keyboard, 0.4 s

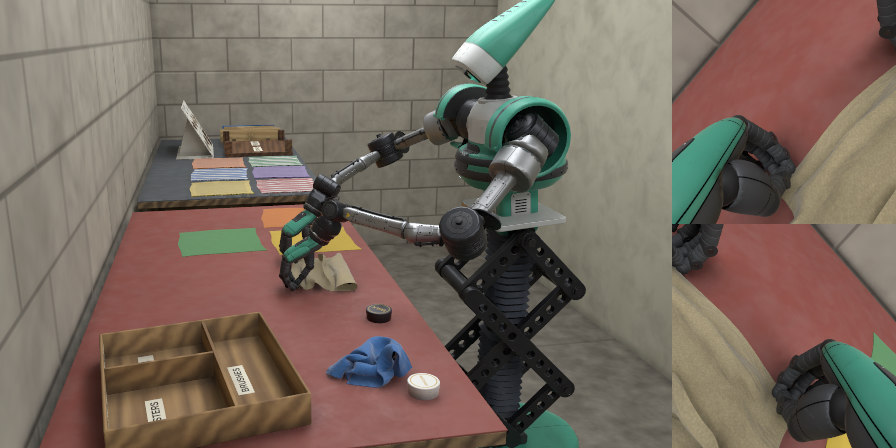R -107 628 1814, 4 100 2, -91 4 -41, 0, tips 17 54 116, 22 58 123, 4 58 122, -13 61 122, -28 63 110. L -92 628 1614, 4 100 -1, 99 -4 -9, 0, tips 17 -54 116, 21 -59 123, 4 -59 122, -13 -62 121, -28 -64 109. Base. Camera 641, 0 28 96, 100 0 0

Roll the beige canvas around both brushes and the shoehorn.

R> d4 f1 w1 thumb 0 3 -1 index -1 -4 -1 middle 1 -3 0 ring 0 -3 0 little 0 -4 0 L> d4 s1 thumb -2 14 10 index 0 -7 4 middle 0 1 2 ring 0 4 0 little 0 5 0
